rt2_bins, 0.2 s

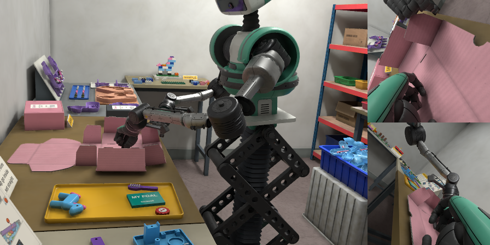R 347 -48 50, 27 54 -80, 16 79 59, 11, tips 17 28 106, 18 65 108, 7 44 74, -10 41 65, -21 39 60. L 493 43 0, 34 -3 -94, 4 100 -2, 28, tips 16 -17 106, 16 -77 107, 6 -43 74, -10 -41 66, -22 -39 60. Base. Camera 546 1434 495, -18 -95 -25, -98 17 6

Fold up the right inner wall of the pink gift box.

0 144 127 143 128 128 128 225 128 128 128 128 128 128 128 128 128 128 128 128 128 128 128 128 128 128 128 128 128 164 128 128 128 128 128 128 128 128 128 128 128 128 128 128 128 128 128 128
